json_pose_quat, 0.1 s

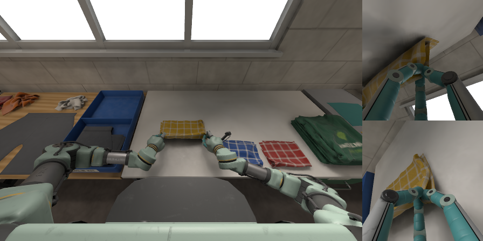R 515 -161 886, 85 15 -50, -45 -27 -85, 1, tips 0 -7 144, -2 4 145, -15 -1 145. L 516 117 889, 85 -15 -50, 22 97 8, 0, tips 0 4 147, 8 -1 147, -6 -9 147. Base. Head 0 49. Camera 103 0 1501, 66 0 -75, 0 -100 0
{"right": {"position": [0.515, -0.161, 0.886], "rotation": [0.352, -0.712, 0.493, -0.354], "gripper": 0.001, "thumb": [0.000, -0.007, 0.144], "index": [-0.002, 0.004, 0.145], "middle": [-0.015, -0.001, 0.145]}, "left": {"position": [0.516, 0.117, 0.889], "rotation": [0.498, 0.115, 0.859, -0.020], "gripper": 0.000, "thumb": [0.000, 0.004, 0.147], "index": [0.008, -0.001, 0.147], "middle": [-0.006, -0.009, 0.147]}, "base": [0.000, 0.000, 0.000], "head": [0.000, 0.849]}

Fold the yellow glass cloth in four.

{"right": {"position": [0.505, -0.161, 0.878], "gripper": 0.021, "thumb": [0.000, 0.010, 0.132], "index": [-0.024, -0.014, 0.122], "middle": [0.015, -0.009, 0.125]}, "left": {"position": [0.507, 0.117, 0.881], "gripper": 0.032, "thumb": [0.000, -0.020, 0.131], "index": [-0.023, 0.014, 0.122], "middle": [0.021, 0.012, 0.122]}}
